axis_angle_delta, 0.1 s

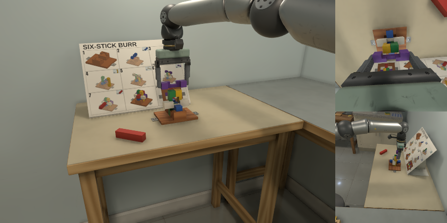R 767 -74 128, 0 0 -100, 33 94 0, 95. Camera 130 430 335, 75 -56 -37, -61 -79 -3

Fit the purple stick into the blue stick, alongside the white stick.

position: 0.1 0.0 -0.2; gripper: 8.5
